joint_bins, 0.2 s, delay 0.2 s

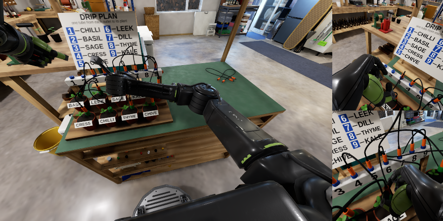R joints 80 1 -78 81 22 -85 134, 614 119 155, 50 53 -69, 74 -67 3, 2, tips 19 33 107, 19 56 108, 6 45 63, -10 43 56, -22 42 51. L joints 130 56 -106 109 66 -75 126, 566 257 324, 57 -40 -72, -57 -82 0, 11, tips 17 -28 106, 17 -65 108, 7 -44 74, -10 -40 66, -22 -39 59. Torso joints 372. Base. Camera 100 -14 489, 65 -14 -74, -21 -98 0

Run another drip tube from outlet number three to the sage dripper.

128 128 128 128 128 128 128 0 128 128 128 128 128 128 128 128 128 128 128 128 128 128 128 128 128 128 128 128 128 128 29 128 128 128 128 128 128 128 128 128 128 128 128 128 128 128 128 128 128 128
